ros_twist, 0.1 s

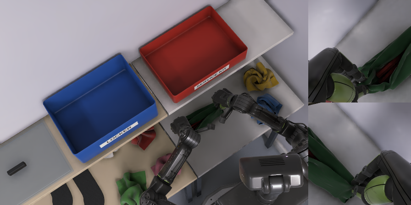R 472 -168 78, 2 0 -100, 98 18 2, 0, tips 15 40 124, 21 52 126, 4 48 126, -13 47 122, -27 49 110. L 473 23 69, 0 1 -100, -98 19 1, 0, tips 15 -36 125, 22 -50 126, 3 -48 126, -13 -47 122, -28 -49 110. Base. Camera -57 321 1932, 36 -13 -92, -55 -83 -10

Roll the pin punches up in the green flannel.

right_twist: {linear: {x: -0.008, y: 0.012, z: 0.027}, angular: {x: 0.00, y: 0.00, z: 0.16}}
right_gripper: {position: 0.000}
right_thumb: {thumb_x: 0.000, thumb_y: 0.000, thumb_z: 0.000}
right_index: {index_x: 0.000, index_y: 0.000, index_z: 0.000}
right_middle: {middle_x: 0.000, middle_y: 0.000, middle_z: 0.000}
right_ring: {ring_x: 0.000, ring_y: 0.000, ring_z: 0.000}
right_little: {little_x: 0.000, little_y: 0.000, little_z: 0.000}
left_twist: {linear: {x: -0.006, y: -0.010, z: 0.029}, angular: {x: 0.01, y: 0.02, z: -0.11}}
left_gripper: {position: 0.000}
left_thumb: {thumb_x: 0.000, thumb_y: 0.000, thumb_z: 0.000}
left_index: {index_x: 0.000, index_y: 0.000, index_z: 0.000}
left_middle: {middle_x: 0.000, middle_y: 0.000, middle_z: 0.000}
left_ring: {ring_x: 0.000, ring_y: 0.000, ring_z: 0.000}
left_little: {little_x: 0.000, little_y: 0.000, little_z: 0.000}
cmd_vel: {linear: {x: 0.000, y: 0.000}, angular: {z: 0.00}}
